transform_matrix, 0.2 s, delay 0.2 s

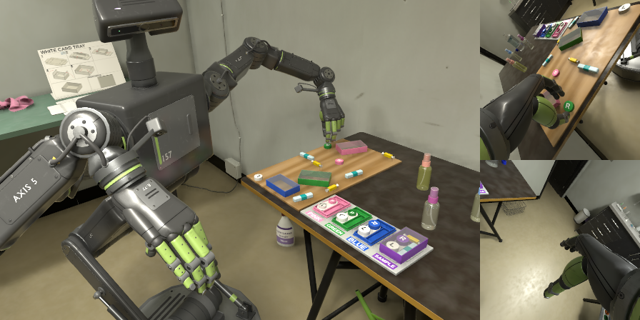R 379 -327 250, 0 0 -100, 100 0 0, 96, tips 15 -12 123, 21 106 124, 4 106 125, -13 107 122, -28 104 102. L 259 622 53, 0 0 -100, -61 79 0, 36, tips 15 -21 124, 23 -72 126, 6 -73 125, -10 -40 66, -22 -39 59. Base. Camera 709 -628 620, -51 74 -44, 84 53 -8
right matrix: 0.000 1.000 -0.001 0.379 1.000 0.000 0.000 -0.327 0.000 -0.001 -1.000 0.250; gripper: 0.096; thumb: 0.015 -0.012 0.123; index: 0.021 0.106 0.124; middle: 0.004 0.106 0.125; ring: -0.013 0.107 0.122; little: -0.028 0.104 0.102
left matrix: -0.790 -0.613 0.003 0.259 -0.613 0.790 -0.002 0.622 -0.001 -0.003 -1.000 0.053; gripper: 0.036; thumb: 0.015 -0.021 0.124; index: 0.023 -0.072 0.126; middle: 0.006 -0.073 0.125; ring: -0.010 -0.040 0.066; little: -0.022 -0.039 0.059
base: 0.000 0.000 0.000

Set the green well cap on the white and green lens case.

right matrix: 0.000 1.000 -0.001 0.379 1.000 0.000 0.001 -0.327 0.001 -0.001 -1.000 0.249
left matrix: -0.790 -0.613 0.002 0.260 -0.613 0.790 -0.001 0.622 -0.001 -0.002 -1.000 0.029; index: 0.023 -0.073 0.126
